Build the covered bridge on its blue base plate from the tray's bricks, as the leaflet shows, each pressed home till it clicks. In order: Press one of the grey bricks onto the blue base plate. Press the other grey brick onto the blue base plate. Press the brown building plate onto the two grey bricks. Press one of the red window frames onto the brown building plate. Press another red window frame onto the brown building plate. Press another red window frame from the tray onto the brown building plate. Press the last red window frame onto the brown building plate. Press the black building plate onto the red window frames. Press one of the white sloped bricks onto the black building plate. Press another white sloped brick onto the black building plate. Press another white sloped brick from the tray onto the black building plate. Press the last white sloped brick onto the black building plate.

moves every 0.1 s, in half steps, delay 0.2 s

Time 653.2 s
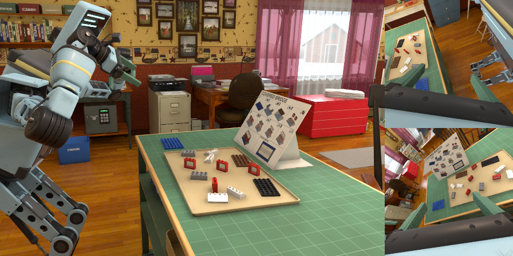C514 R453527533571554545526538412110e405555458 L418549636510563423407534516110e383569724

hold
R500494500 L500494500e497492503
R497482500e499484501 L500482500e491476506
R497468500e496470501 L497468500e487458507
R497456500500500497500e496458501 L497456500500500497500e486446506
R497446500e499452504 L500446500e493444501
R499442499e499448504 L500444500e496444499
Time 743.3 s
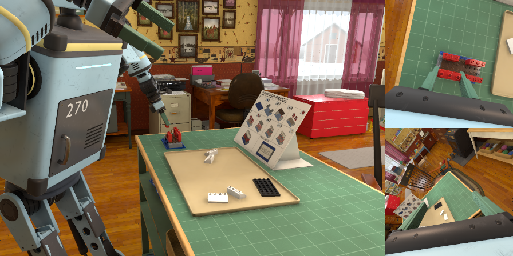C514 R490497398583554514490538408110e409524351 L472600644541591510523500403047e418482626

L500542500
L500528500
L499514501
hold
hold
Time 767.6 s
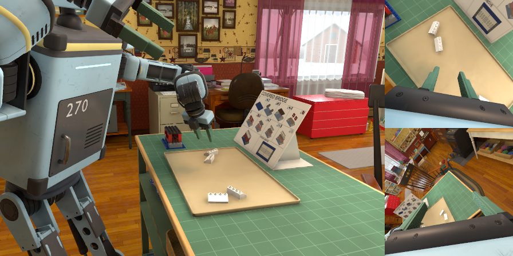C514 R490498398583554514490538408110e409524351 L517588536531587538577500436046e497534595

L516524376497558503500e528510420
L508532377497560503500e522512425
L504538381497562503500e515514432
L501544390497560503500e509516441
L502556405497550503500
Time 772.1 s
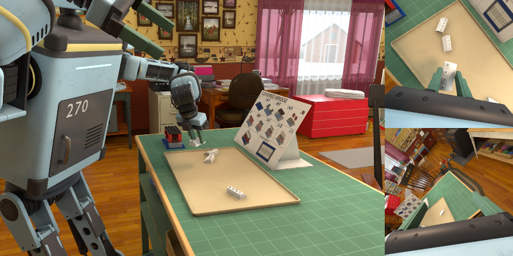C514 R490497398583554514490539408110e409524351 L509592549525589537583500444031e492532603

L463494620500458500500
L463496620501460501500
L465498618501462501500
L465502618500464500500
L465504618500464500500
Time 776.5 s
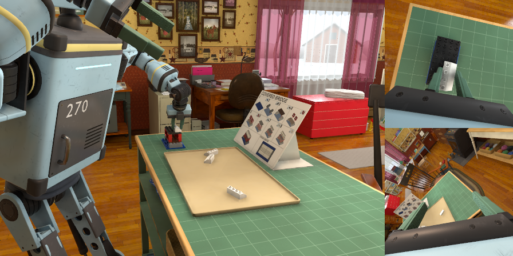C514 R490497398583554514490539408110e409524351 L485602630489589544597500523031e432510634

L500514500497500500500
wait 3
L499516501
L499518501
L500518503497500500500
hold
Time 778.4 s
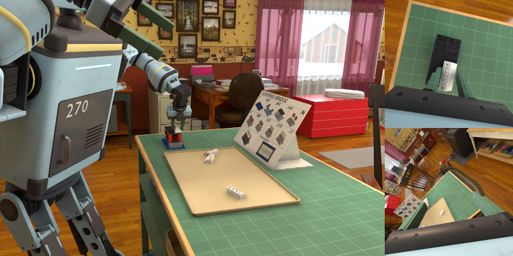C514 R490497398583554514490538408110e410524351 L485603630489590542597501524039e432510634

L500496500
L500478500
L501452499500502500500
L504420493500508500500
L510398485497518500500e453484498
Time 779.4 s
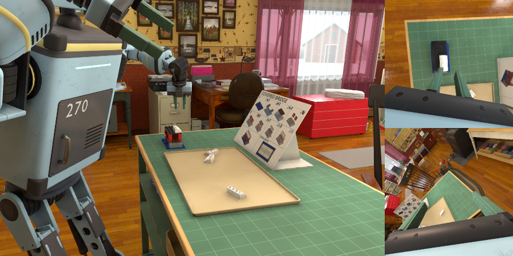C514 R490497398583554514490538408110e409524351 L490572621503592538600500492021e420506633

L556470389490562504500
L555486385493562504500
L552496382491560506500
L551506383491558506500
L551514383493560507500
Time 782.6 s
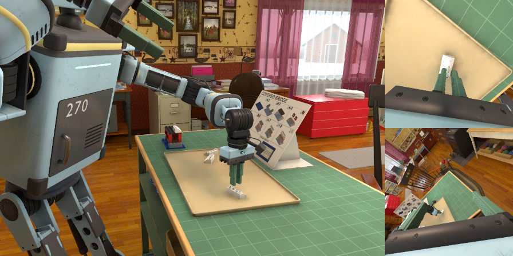C514 R490497398583554514490538408110e409524351 L539614491500600500418500443014e506546561

L499514501
hold
hold
L500500500500500500486
hold
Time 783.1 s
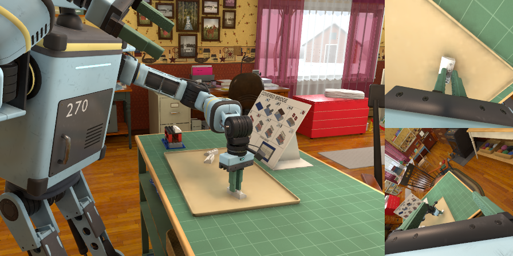C514 R490497398583554514490538408110e409524351 L539618491500600500418500443014e505549560

hold
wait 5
L499470504
L494440514
L484428544500502500500
L471430576501506501500
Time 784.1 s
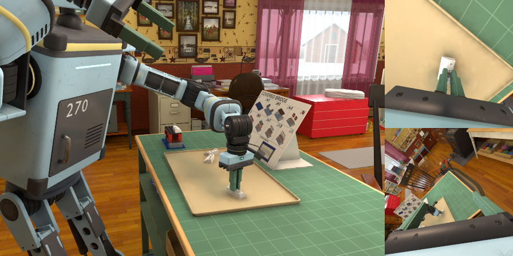C514 R490497398583554514490538408110e409524351 L539613492500600499418500443009e506546563

L462438596501508501500
L458452606501508501500
L458462608500508503500
L456468610500508503500
L455474611500508500500
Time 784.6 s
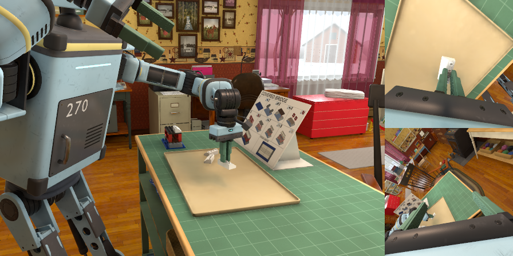C514 R490497398583554514490539408110e409524351 L531598512501600500415501447009e501539584

L456478613500510500500
L455480614500510503500
L456482613500508503500
L456484610500508500500
L455486611501508501500
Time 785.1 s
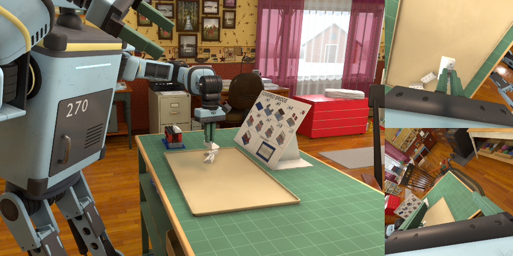C514 R490497398583554514490539408110e409524351 L518590546500600499411500455009e478528617

L456488613501508501500
L456490613500508500500
L456492613500508500500e388452537
L456494613499508501500e392458524
L459496613499508501500e395458516
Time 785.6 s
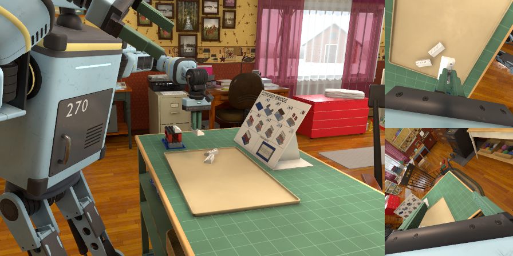C514 R490497398583554514490539408110e409524351 L507587574500600500408500462009e454517630

L458496611500508500500e402460506
L456500613500508500500e412466499
L458500614501508499500e419472495
L458504614501508499500e431478492
L458508611500508500500e446484491
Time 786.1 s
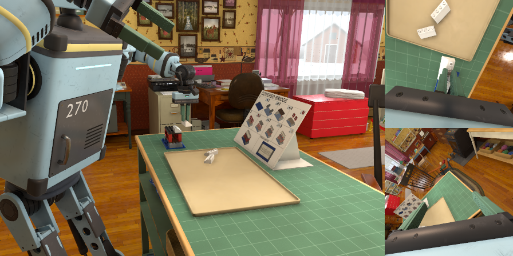C514 R490497398583554514490539408110e409524351 L494586606499600499405499469009e426506634

L458512611500508500500e456492492
L461518606501508501500e468500495
L471526579
L482528548
L493516521501500499500
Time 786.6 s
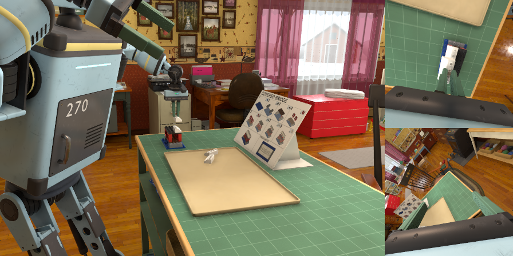C514 R490497398583554514490539408110e409524351 L482588637499600499403499476009e412502632

L497504506
L500500500
hold
hold
L497518503
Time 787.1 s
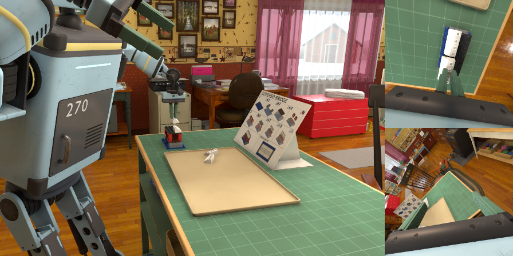C514 R490497398583554514490538408110e409524351 L480592644499600500403499477009e411503632

L496534504
L497530503
L499518499503500500500
L500510497
L500508497500500500500
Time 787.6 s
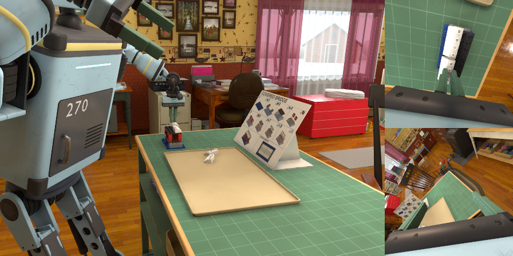C514 R490497398583554514490538408110e409524351 L479598644499600500403499477009e413504632

hold
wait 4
L501502499
L501500499
hold
L501500499
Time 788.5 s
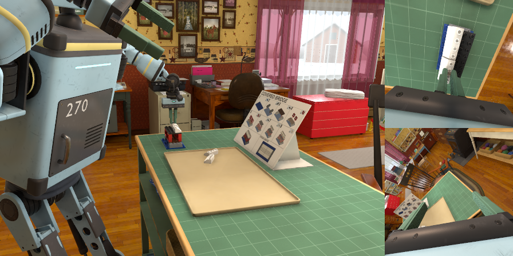C514 R490497398583554514490538408110e409524351 L479599644499600501403499477009e413504632

L501502499
hold
hold
L499502501
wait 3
L500502500
hold
hold
L500504500
L500510500
L500516500
L500520500
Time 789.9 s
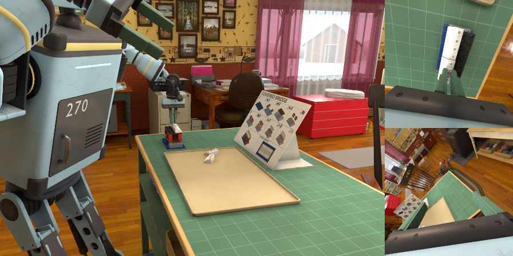C514 R490497398583554514490538408110e409524351 L479599644499600501403500477009e414504632

L500524500500500503500
L500524500
L500524500
L500526500
L500528500
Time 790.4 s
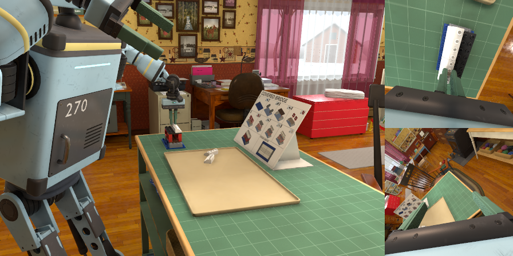C514 R489498397583554514490539408110e409524351 L479600643499600501403500477009e415505633

hold
L500530500
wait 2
L500514500
L500500500497502503510
L500498500497502503506
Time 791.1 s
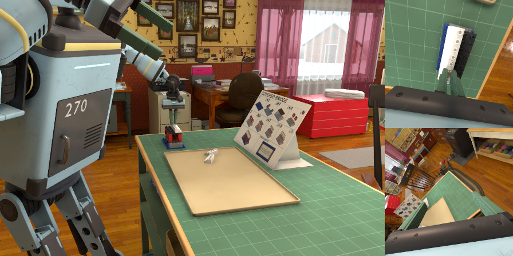C514 R489498397583554514490539408110e409524351 L479600644499600502403500477009e415505633

hold
hold
L500494497
L506476492500498500500
L516456482496494499540
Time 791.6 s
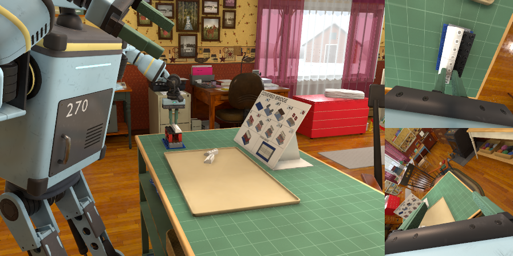C514 R490497398583554514490538408110e409524351 L479600643498600500403498478015e415504633

L540458452489486497540e504504501
L563472424483478494540e525518506
L577490413482474493540e541522508
L582504409480472491526e549524508
L582514409479472490500e552526508
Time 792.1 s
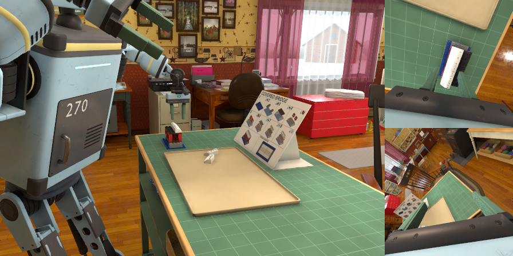C514 R490497398583554514490538408110e409524351 L490591631502600491406499465059e419506633

L577522413480472488500
L577530413480472488500
L574540416482472487500
L572548424483472486500
L563554436485476484500
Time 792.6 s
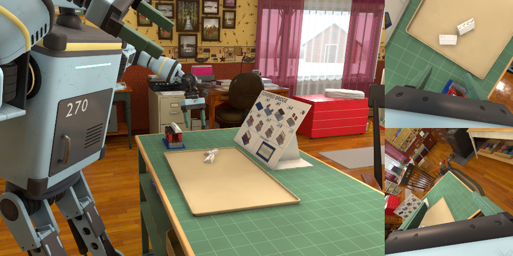C514 R490497398583554514490538408110e409524351 L510596608515596476417499444078e432511634

L543552458490484490500
L520542478496492496500
L509524492500498497500
hold
hold
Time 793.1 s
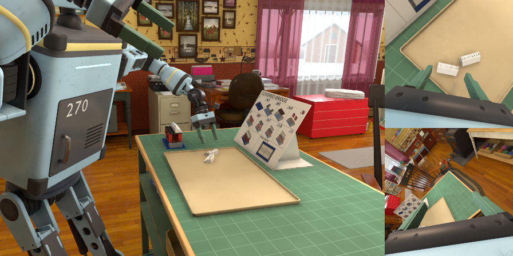C514 R490497398583554514490538408110e409524351 L524609593529591470429499430078e447517632

hold
hold
L500518500
L503534500500502500500
L504536499
L504532499
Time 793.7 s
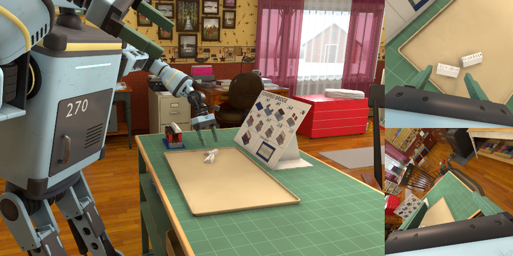C514 R490497398583554514490538408110e409524351 L525612593530591470429500430078e450518632

L503528497
L503522497
L500514497
hold
hold
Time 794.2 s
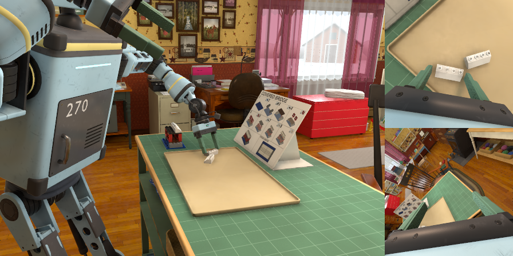C514 R490497398583554514490538408110e409524351 L526620592529591470428500430078e454521630

L500500500500500500460
L501500501500500500460
L501500501500500500460
L500500500500500500490
L500500500500500500490
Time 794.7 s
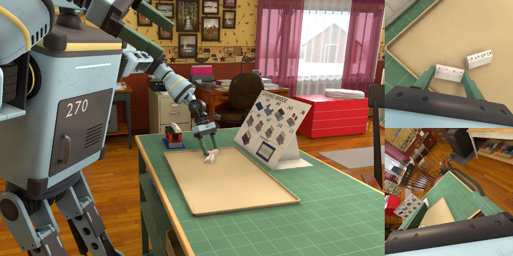C514 R490497398583554514490538408110e409524351 L526620592529591470428500430063e454521630

L500500500500500500490
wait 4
L497474500
L494444503500496500500
L479422515497478497500e429470519
L460414531496458496500e404466519
L440422545496450496500e387458513
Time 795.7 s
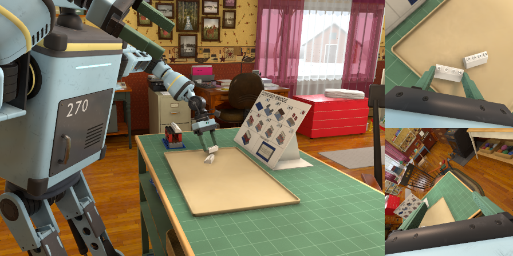C514 R490497398583554514490538408110e409524351 L525614593530591470429500429063e450518632

L426436553497448497500e385456503
L420448559499448499500e384458493
L413462563499448501500e387462485
L409474564500448503500e390468476
L407482565500450503500e397474469
